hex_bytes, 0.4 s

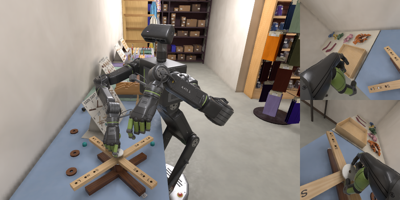R -149 638 758, 10 99 -2, -1 -2 -100, 30, tips 16 16 108, 16 79 109, 6 45 63, -10 43 56, -22 42 51. L -33 399 581, 0 100 0, 51 0 86, 38, tips 15 -11 114, 15 -83 115, 6 -43 74, -10 -40 66, -21 -39 59. Base. Camera 772, 1 42 91, 100 -1 0

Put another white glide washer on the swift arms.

8018128537E97F77FED6B8008008008008008008008008008008008008008008008008008008008008009A7800800800800800800800800800800800800800800800800800800
